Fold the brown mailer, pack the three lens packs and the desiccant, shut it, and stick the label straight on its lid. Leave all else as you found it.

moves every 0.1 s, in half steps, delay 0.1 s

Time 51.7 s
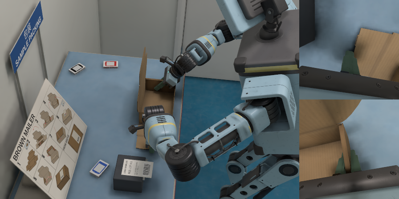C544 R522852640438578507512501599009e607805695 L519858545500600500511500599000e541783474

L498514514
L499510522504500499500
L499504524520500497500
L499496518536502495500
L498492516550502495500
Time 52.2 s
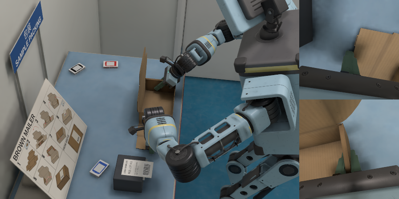C544 R522852640438578507512501599009e607805695 L520858546500600504511496599000e542784473

L498486516554500494500e544488441
L499478524550500495500
L499474535542500498500
L500474544528502498500
L502470554514502498500
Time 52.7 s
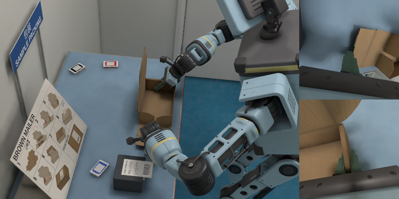C544 R522852640438578507512500599009e607805695 L520855547505591541509459591000e551782460

L504468558
L503462548500500500500
L503460546496500501500
L503462548490500499500
L502464556488500502500
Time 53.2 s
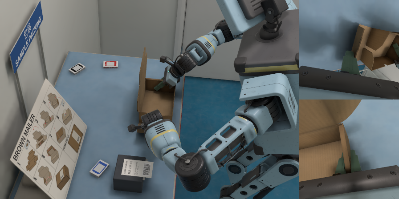C544 R522852640438578507512500599009e607805695 L521844560505588547510452587000e547782464

L502470558488500502500e459492552
L502478558490500499500e460492556
L503484560492500499500
L503490562494500499500
L504496558
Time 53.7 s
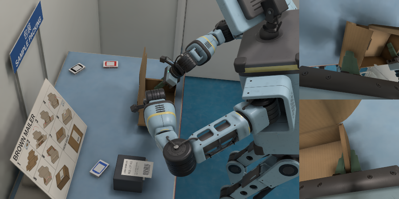C544 R522852640438578507512501599009e607805695 L523836574504592539510461592000e537780478

L501502536
L498504514
hold
hold
L498506500500500500540
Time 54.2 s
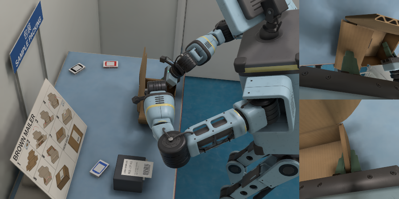C544 R522852640438578507512501599009e607805695 L524835582504593537510462592000e534781486

L498510498500500500540
L496512499500502498540
L496514501498502498540
L497524508494500501528
L496534517490498503500
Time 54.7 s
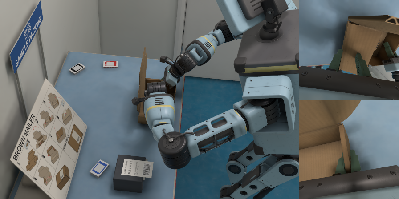C544 R522852640438578507512501599009e607805695 L524837581504593537511463592042e534782486

L497530533487498506500
L496522543485498510500
L491526538479496519500
L487536520472494528500e484496569
L482542505471494535500
